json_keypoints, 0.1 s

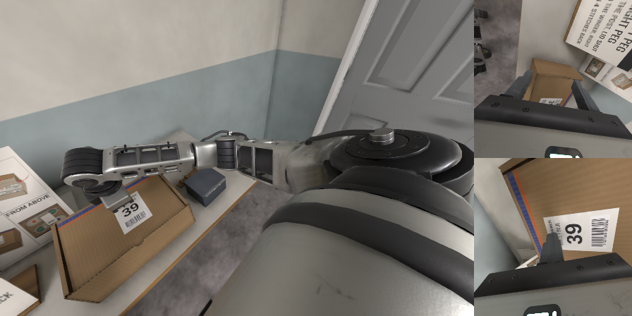R 518 -28 141, 37 -2 -93, -93 4 -37, 0. L 377 199 233, 37 -8 -93, 93 9 36, 78. Base. Head -48 44. Camera 95 -61 551, 48 -54 -69, -75 -67 0
{"right": {"points": [473.4, -26.4, 251.9, 527.4, -28.8, 144.3, 508.9, -27.9, 136.8]}, "left": {"points": [333.1, 207.9, 344.8, 422.7, 203.1, 251.1, 331.3, 194.5, 215.8]}, "base": [0.0, 0.0, 0.000], "head": [-0.842, 0.760]}

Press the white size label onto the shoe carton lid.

{"right": {"points": [472.9, -26.6, 252.4, 527.0, -28.9, 144.8, 508.4, -28.0, 137.3]}, "left": {"points": [333.0, 207.9, 345.0, 422.6, 203.1, 251.4, 331.3, 194.5, 216.0]}, "base": [0.1, 0.0, 0.000], "head": [-0.840, 0.760]}
